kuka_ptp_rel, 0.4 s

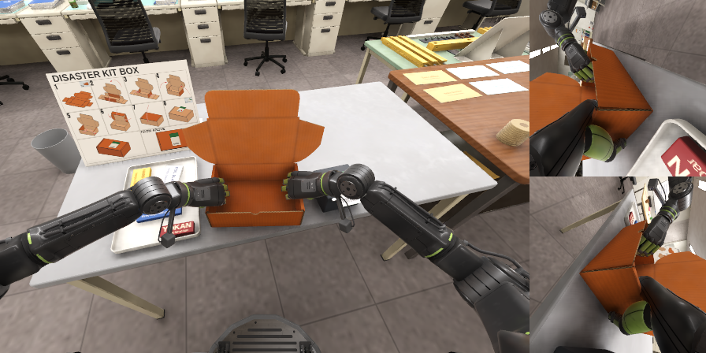R joints 32 37 -46 103 57 -52 -60, 502 -100 802, 55 0 -83, -2 100 -1, 4, tips 18 40 124, 25 59 124, 4 60 123, -12 59 120, -27 61 109. L joints 40 53 -63 111 52 -38 -40, 479 151 800, 55 7 -83, -12 99 0, 4, tips 15 -36 124, 21 -54 124, 4 -56 124, -12 -57 121, -27 -63 109. Torso joints 399. Base. Head 0 50. Camera 98 1 1363, 64 0 -77, 0 -100 0

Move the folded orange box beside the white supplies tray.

R: PTP_REL {A1 0.92, A2 0.21, A3 0.31, A4 1.04, A5 0.42, A6 -1.46, A7 1.04}
R: GRIP(18.6)
R: SET_thumb({thumb_x 2.6, thumb_y -33.9, thumb_z 11.2})
R: SET_index({index_x 7.1, index_y 21.1, index_z 6.2})
R: SET_middle({middle_x -0.1, middle_y 10.7, middle_z 1.3})
R: SET_ring({ring_x -0.9, ring_y 9.6, ring_z 1.3})
R: SET_little({little_x 0.0, little_y 7.3, little_z 0.0})
L: PTP_REL {A1 0.79, A2 0.65, A3 0.43, A4 1.33, A5 0.60, A6 -1.16, A7 0.53}
L: GRIP(17.4)
L: SET_thumb({thumb_x -2.6, thumb_y 31.6, thumb_z 9.7})
L: SET_index({index_x -0.5, index_y -23.5, index_z 7.6})
L: SET_middle({middle_x -0.8, middle_y -13.1, middle_z 2.6})
L: SET_ring({ring_x -0.1, ring_y -10.2, ring_z 0.5})
L: SET_little({little_x 0.1, little_y -7.5, little_z 0.0})
